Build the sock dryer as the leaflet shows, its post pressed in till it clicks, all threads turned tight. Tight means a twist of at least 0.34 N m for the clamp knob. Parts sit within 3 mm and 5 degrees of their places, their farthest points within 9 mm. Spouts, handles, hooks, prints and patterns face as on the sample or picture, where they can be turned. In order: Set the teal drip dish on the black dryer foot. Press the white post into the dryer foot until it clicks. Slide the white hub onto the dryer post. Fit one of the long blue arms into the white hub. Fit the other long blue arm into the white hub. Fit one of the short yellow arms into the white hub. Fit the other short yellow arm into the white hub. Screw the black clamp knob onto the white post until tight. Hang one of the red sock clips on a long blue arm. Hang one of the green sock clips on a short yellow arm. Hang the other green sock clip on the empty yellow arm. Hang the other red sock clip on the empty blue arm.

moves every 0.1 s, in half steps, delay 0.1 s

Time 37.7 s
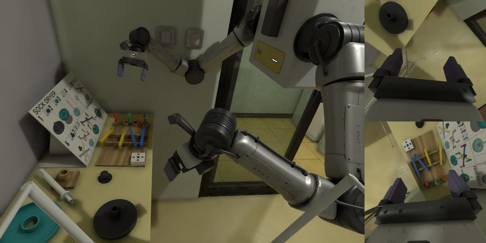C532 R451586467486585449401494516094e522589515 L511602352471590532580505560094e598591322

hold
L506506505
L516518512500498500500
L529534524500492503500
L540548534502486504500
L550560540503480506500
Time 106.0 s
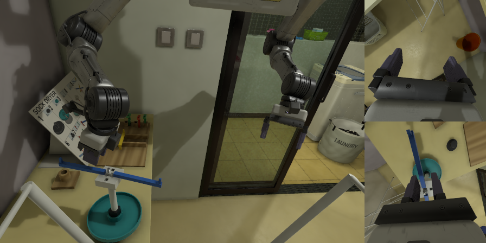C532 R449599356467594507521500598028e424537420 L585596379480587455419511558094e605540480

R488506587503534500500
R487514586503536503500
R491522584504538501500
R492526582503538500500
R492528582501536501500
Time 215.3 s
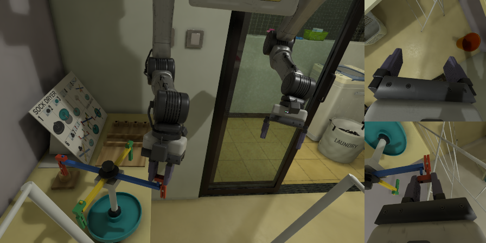C532 R495601338492594467597500475027e486564434 L585596379480587455419511558094e605540480

R501508501
R500508500
R500508500
R500508500500502500500
R500510500
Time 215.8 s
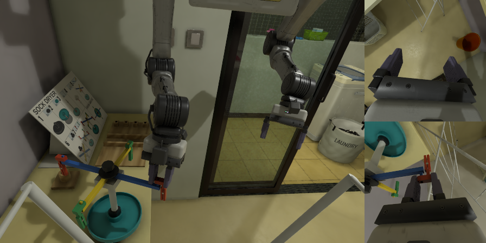C532 R496603339492594467597500475027e486564434 L585596379480587455419511558094e605540480

R500512500
R500512500
R500510500
R500508500
hold
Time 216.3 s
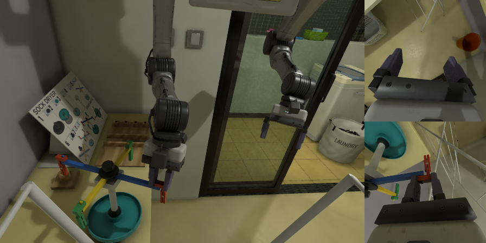C532 R496606339491594467597500475027e486564434 L585596379480587455419511558094e605540480

hold
hold
R500502500500500500513
hold
hold
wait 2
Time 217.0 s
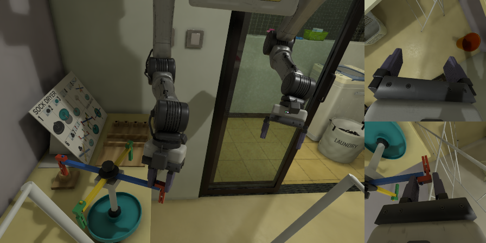C532 R496606339491594467597500475038e486564434 L585596379480587455419511558094e605540480

hold
R500490500500500500530
R500476500
R502462504501500501500
R508448512502500504500
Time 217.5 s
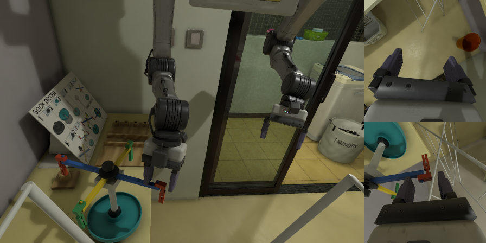C532 R496604339491594467597500475058e486564434 L585596379480587455419511558094e605540480

R515444530502500507500
R526448551502502510500
R534454566
R538462571499500499500
R532472562500498494500
